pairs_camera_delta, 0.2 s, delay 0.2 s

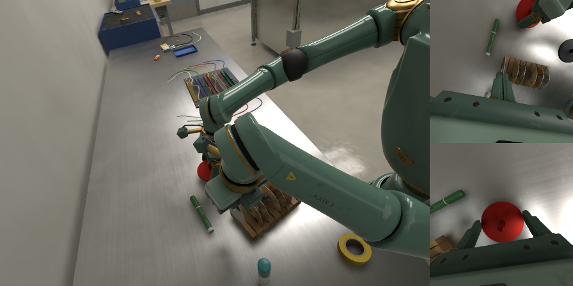R -17 77 702, -10 78 62, -28 -62 73, 89. L 40 123 472, -1 57 82, 82 -47 34, 0. Camera 560, -14 -72 -68

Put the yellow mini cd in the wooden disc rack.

R: position x=+2 y=+11 z=+9 rotation rx=+0.0 ry=-0.2 rz=+0.2 grip=-10 | L: position x=+0 y=+0 z=+0 grip=-1
